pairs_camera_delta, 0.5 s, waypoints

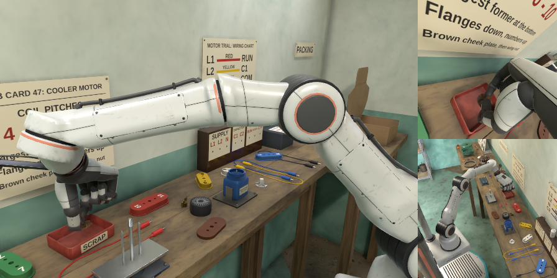R -284 190 738, -3 94 35, -2 -35 94, 0, tips 26 53 154, 26 80 157, 9 64 89, -15 61 79, -31 60 72. Camera 448, 2 -96 -29

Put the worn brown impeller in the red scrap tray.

position x=-6 y=+34 z=+9 rotation rx=+0.0 ry=+1.3 rz=+0.3 grip=+1 thumb thumb_x=+1 thumb_y=+10 thumb_z=-5 index index_x=+1 index_y=-9 index_z=-4 middle middle_x=+0 middle_y=+0 middle_z=+0 ring ring_x=+0 ring_y=+0 ring_z=+0 little little_x=+1 little_y=+0 little_z=+0
